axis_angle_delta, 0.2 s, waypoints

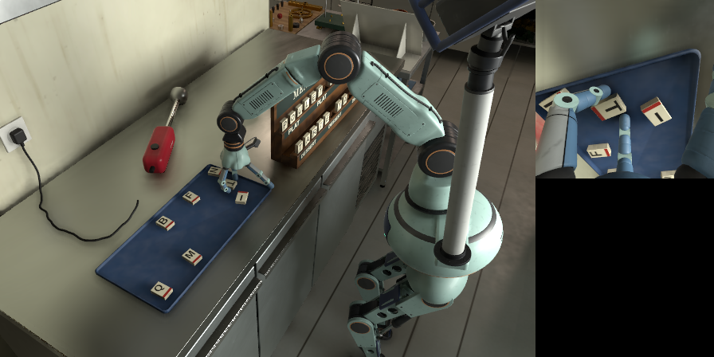R 540 70 20, -1 0 -100, -51 86 1, 104, tips 0 -32 147, 98 57 126, -31 18 147. Base. Camera 122 1044 971, 23 -71 -66, -95 -30 -1

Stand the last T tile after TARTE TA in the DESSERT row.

position: 0.0 0.0 0.0; gripper: 10.2; thumb: 0.0 0.3 0.0; index: 0.0 0.0 0.0; middle: 0.5 -0.3 0.0
